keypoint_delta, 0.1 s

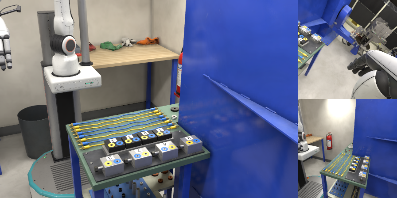R -630 401 1295, 0 100 0, 43 0 -90, 136, tips 21 -16 175, 30 148 177, 6 149 178, -18 150 173, -40 147 146. Base. Camera 787, 1 41 91, 100 -2 0

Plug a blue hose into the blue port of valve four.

R500500500502500496498500504i497500500m500468494r500481500l501491504 B500500500
